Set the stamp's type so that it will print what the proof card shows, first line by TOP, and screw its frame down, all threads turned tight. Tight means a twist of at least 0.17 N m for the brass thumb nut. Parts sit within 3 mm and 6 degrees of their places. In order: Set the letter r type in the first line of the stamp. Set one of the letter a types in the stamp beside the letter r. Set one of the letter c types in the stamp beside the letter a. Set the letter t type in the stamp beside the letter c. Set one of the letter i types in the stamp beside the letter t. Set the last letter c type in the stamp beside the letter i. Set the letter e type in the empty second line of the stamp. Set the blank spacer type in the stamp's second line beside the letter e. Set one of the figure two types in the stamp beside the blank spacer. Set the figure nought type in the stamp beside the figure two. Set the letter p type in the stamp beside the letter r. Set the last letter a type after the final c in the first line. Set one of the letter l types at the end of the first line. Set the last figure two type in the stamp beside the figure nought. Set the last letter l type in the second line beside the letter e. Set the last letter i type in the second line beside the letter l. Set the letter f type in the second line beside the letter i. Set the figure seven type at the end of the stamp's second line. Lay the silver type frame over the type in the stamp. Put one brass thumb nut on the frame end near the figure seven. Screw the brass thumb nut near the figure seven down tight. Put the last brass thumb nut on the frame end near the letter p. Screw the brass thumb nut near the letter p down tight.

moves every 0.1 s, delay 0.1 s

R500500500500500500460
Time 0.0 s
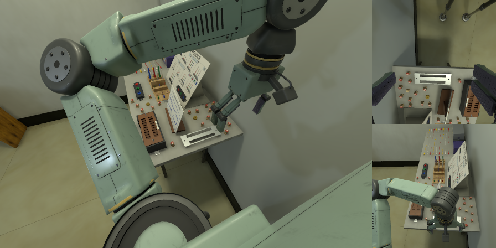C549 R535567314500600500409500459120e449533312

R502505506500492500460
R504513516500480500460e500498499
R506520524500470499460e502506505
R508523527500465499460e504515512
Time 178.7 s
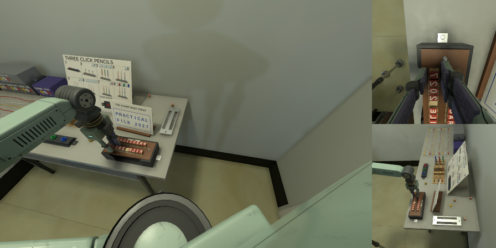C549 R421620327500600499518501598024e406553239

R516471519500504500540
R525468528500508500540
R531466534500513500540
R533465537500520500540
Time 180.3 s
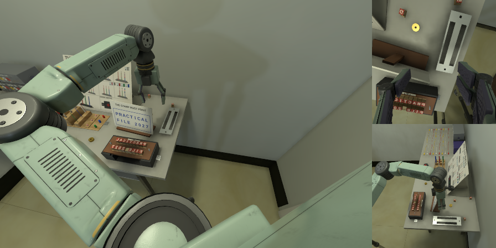C549 R463597374500600499600500501080e421550294

R522538519501509500500e509523522
R524546520501508500500
R524549521501507500500
R521545518501506500500
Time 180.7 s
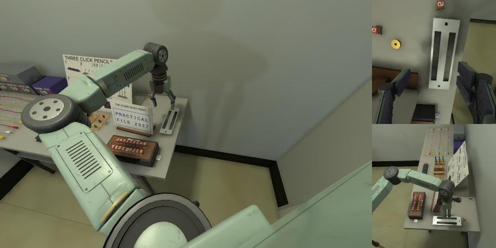C549 R473614383500600500599500488080e426558304

R515534513500505500500
R509522508
R504509503
R501501500
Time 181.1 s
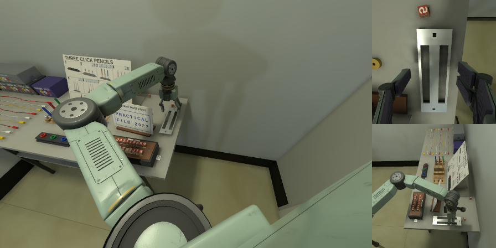C549 R479627388500600499598500482080e431566311

hold
hold
R498504494
R497509487
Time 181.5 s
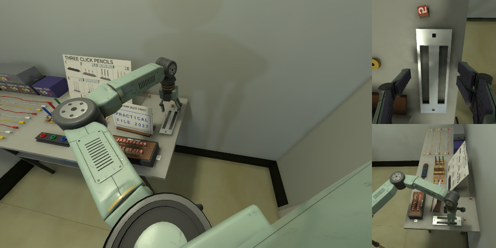C549 R479627387500600500598500482080e431566311

R497512484501501499500
R497514486
R498514491
R500513496
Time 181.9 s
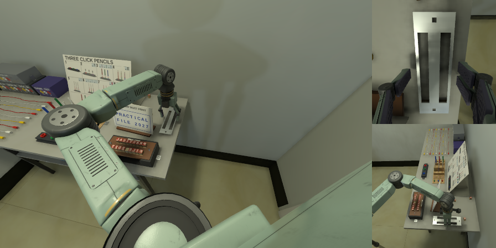C549 R478633381501600501598500481080e426569307

R500508499
hold
hold
R500500500500500500460
R500500500500500500460
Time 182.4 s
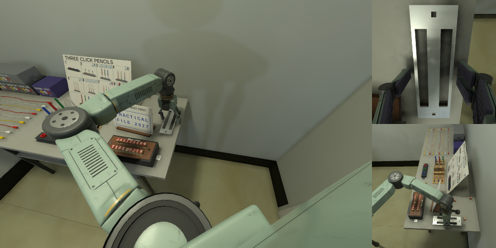C549 R478635381501600501598500481080e425570307

R500500500500500500460
R500500500500500500460
R500500500500500500460
R500500500500500500490
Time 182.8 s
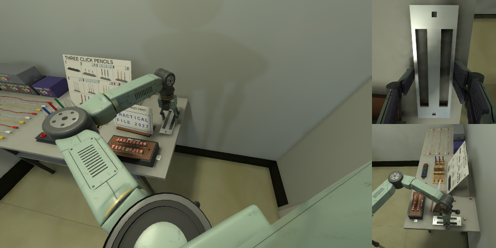C549 R478635381501600501598500481066e425570307

R500500500500500500490
R500500500500500500490
hold
hold
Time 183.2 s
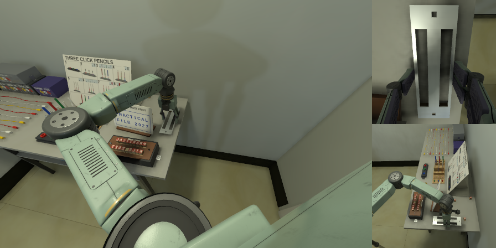C549 R478635381501600501598500481065e425570307

hold
hold
R500491497
R500480492500501500500
R501471478500503500500
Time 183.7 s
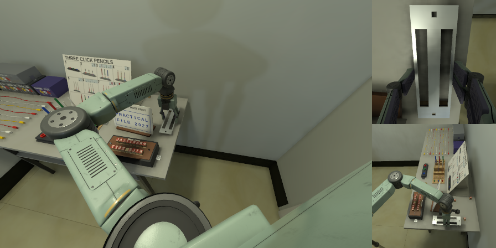C549 R478633380501600501598500481065e425569306

R502467465500505500500
R499466456499506500500
R497468454499507500500
R493477459499507500500
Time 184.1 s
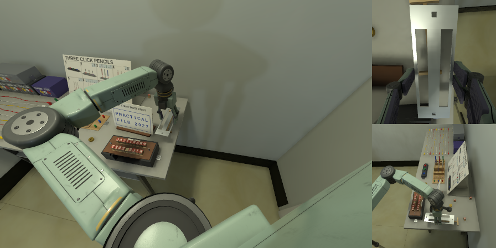C549 R478619365500600501596500474065e420562297

R490486466499509500500
R486492473499516500500e487503476
R484494477499524500500e487508477
R485495482499529500500e490510482
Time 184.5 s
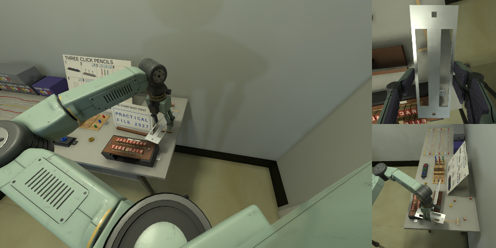C549 R473613351500600501590500456065e413559285

R486495486499531501500
R488495489500531501500
R488496491500530500500
R487495491499530500500
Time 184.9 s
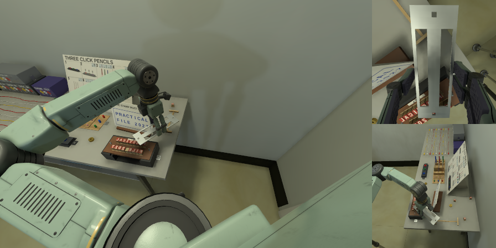C549 R466611345500600501557501418065e408563276

R484494490499530500500e495496483
R481492488500530500500e495489476
R477491486500528500500e495491474
R473494484500525500500e495491469
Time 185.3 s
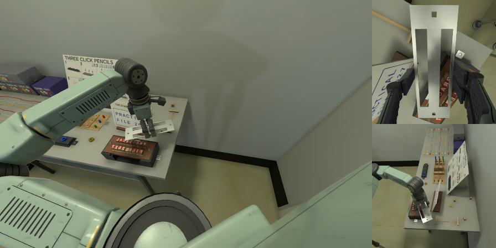C549 R460608341500600500522500402065e407562270

R469500483500521501500e495494466
R464512481500518501500e494508465
R462523480499516500500
R468525483499511500500
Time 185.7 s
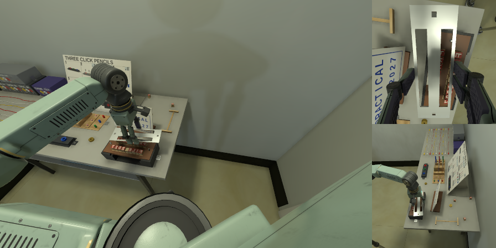C549 R446611333500600500491500400065e404562256

R478520488500507501500
R490510494
R497504498500501500500
hold
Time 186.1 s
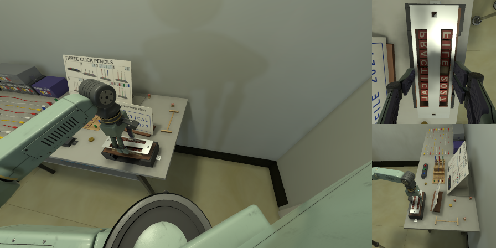C549 R438618329500600500482500402065e403568246

hold
R501502500500501500500
R501504499500502501500
R500505500
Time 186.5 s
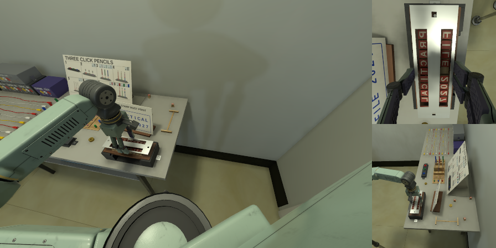C549 R438619329500600500481500402065e403569246

R500504500
hold
hold
R500500500
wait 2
R500500501
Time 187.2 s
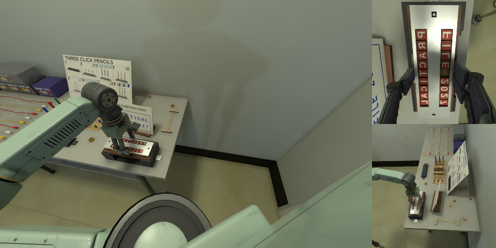C549 R438620329499600500481500402065e403569246

hold
hold
hold
hold
R500500499
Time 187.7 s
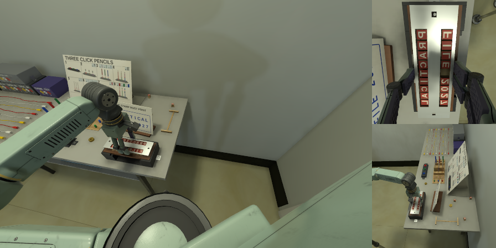C549 R438620329499600500481500402065e403569246

hold
R500501499
R500502500
R500503500
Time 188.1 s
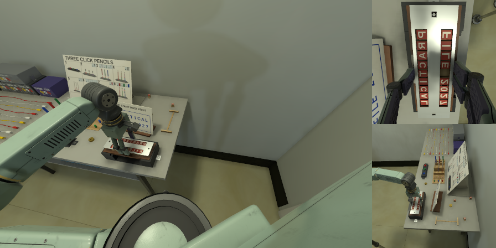C549 R438620329500600500481500402065e403569246

hold
hold
hold
R500500500
R500498500
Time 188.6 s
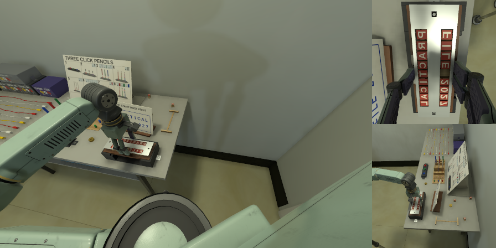C549 R438621329500600500481500402065e403570246

R500498500
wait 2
R500500500
R500501500
R500502500
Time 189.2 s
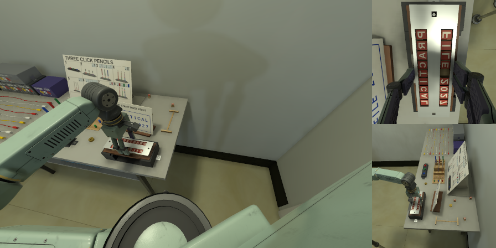C549 R438620329499600500481500402065e403569246

R500503500
hold
hold
hold
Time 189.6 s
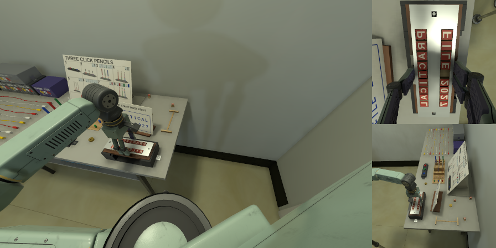C549 R438621329499600500481500402065e403570246

R500500500
R500501500
hold
R500501500
R500501500
hold
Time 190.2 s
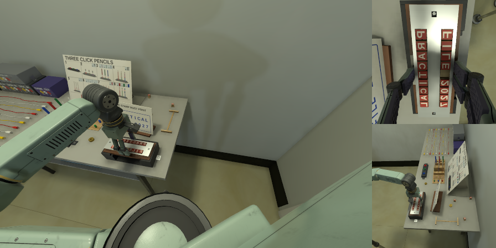C549 R438622329499600500481500402065e403570246

hold
hold
R500501500
R500503500
R500504500
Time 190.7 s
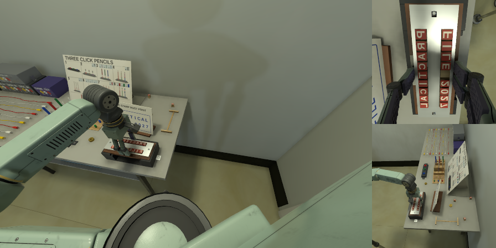C549 R438622329499600500481500402065e403570246

R500503500
hold
hold
hold
R500501500500500499511
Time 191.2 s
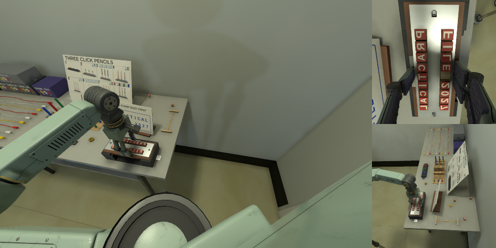C549 R438623329499600500481500402065e403571246

hold
R500500500500500500500
hold
R500494500
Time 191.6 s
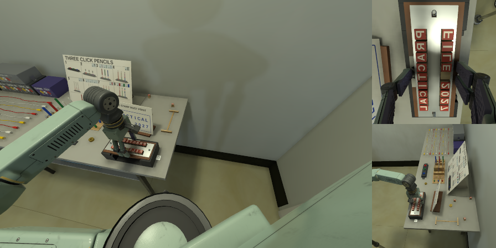C549 R438623329500600500481500402076e403571246

R500485500
R497477501500500500460
R490473503
R477479508
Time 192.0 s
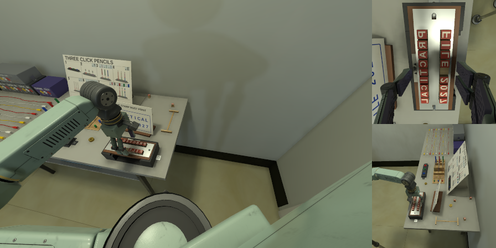C549 R438618329500600500481500402075e403568246

R459490513500499500500
R447500517
R444504517500499500500
R443504518
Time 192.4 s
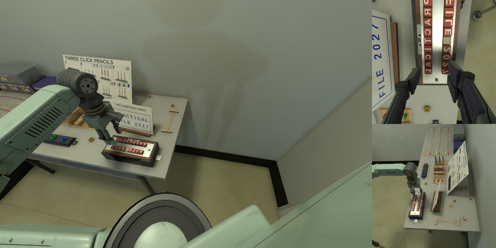C549 R422613334500600500481500402044e403567247

R444504518500499501500
R445506518500499501500
R443509518500499501500
R447515517501499501500
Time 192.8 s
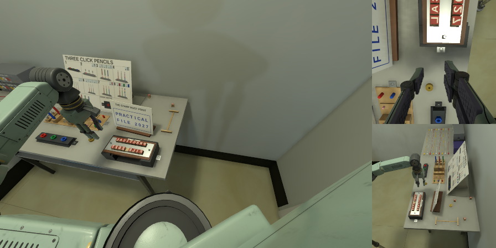C549 R398614341501600500483500401036e403568253

R454524515501499501500
R465529511
R481528506
R494520502
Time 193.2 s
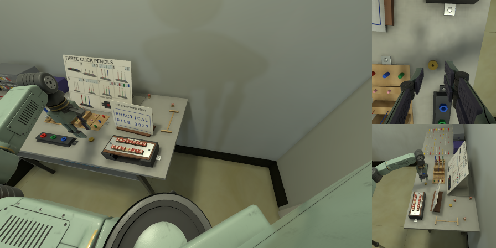C549 R379623347501600500484500401036e404572261

R499510501
hold
hold
R499509501
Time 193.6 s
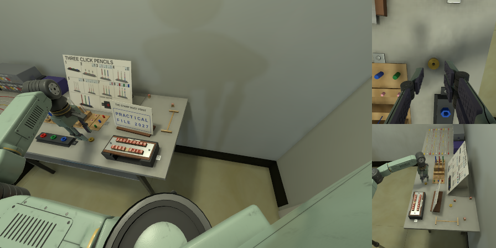C549 R377628348500600500484500401036e404574262

R499518501500499501500
R499521501
R500518500
R500510500
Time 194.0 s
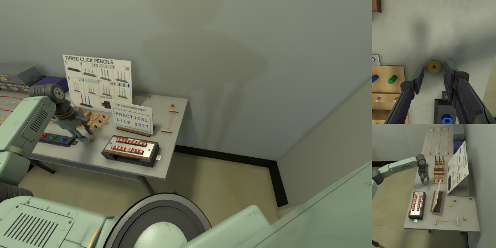C549 R377634348500600500485500401036e404577262

R500504500
hold
R500500500500500500464
hold
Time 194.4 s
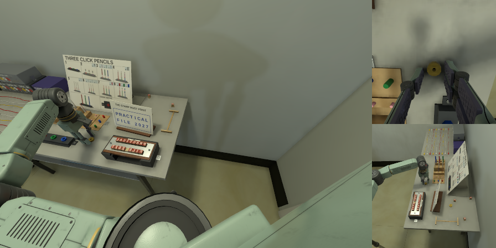C549 R377636348499600500485500401036e404578262

hold
hold
hold
hold
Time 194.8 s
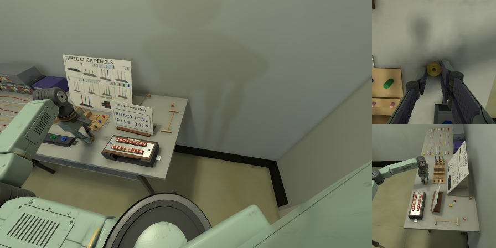C549 R377636348499600500485500401024e404578262

hold
hold
hold
hold
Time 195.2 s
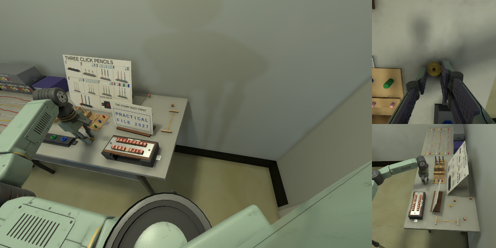C549 R377636348499600500485500401023e404578262

R500490500
R501480499
R506471497500501500500
R514468494500502500500
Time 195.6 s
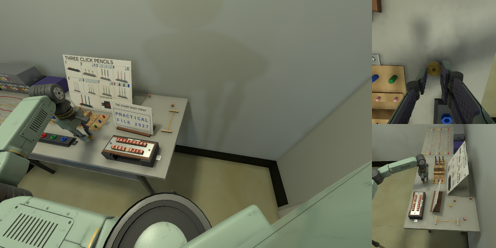C549 R378631348499600500485500401023e404576262

R529472488499503500500
R543476483499504500500e498494478
R550480480500505499500e498497476
R551481479500505499500e499493477
